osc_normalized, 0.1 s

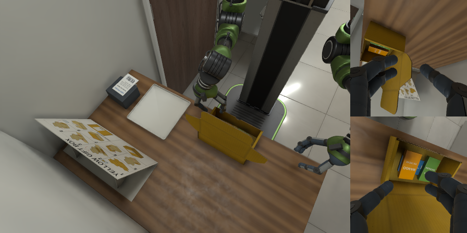R 505 -81 163, 0 35 -94, -40 86 32, 49, tips 0 -33 145, 12 34 146, -12 33 147. L 536 272 199, 30 -58 -75, 89 46 0, 35, tips 0 27 145, 12 -25 146, -12 -26 147. Base. Camera 930 103 979, -34 -32 -88, -55 83 -9

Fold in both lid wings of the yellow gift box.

[0.018, -0.057, 0.040, 0.053, -0.051, 0.086, 0.28, 0.000, 0.019, -0.001, 0.000, -0.011, 0.000, 0.000, -0.019, -0.002, 0.000, 0.000, 0.000, 0.000, 0.000, 0.000, 0.44, 0.000, 0.000, 0.000, 0.000, 0.000, 0.000, 0.000, 0.000, 0.000, 0.000, 0.000, 0.000]
